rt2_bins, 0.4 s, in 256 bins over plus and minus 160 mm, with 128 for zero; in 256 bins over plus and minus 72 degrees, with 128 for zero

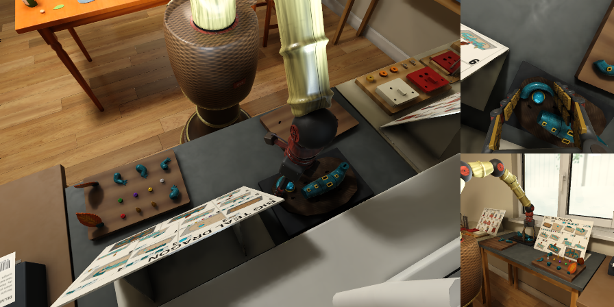R 659 -157 50, -2 2 -100, -34 94 2, 78. Camera 806 -441 694, -43 27 -86, 56 83 -2

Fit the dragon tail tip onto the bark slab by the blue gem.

0 128 128 127 129 128 129 75
